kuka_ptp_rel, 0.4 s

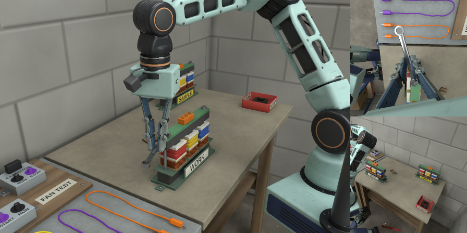R joints 1 37 87 100 -38 80 -38, 257 381 171, 0 0 -100, 76 65 1, 13. Torso joints 221. Base. Camera -319 717 530, 76 -51 -40, -56 -83 0

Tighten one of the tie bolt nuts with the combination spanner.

PTP_REL {A1 -4.23, A2 -1.30, A3 -7.35, A4 -4.80, A5 1.74, A6 -0.60, A7 13.79}
GRIP(0.3)
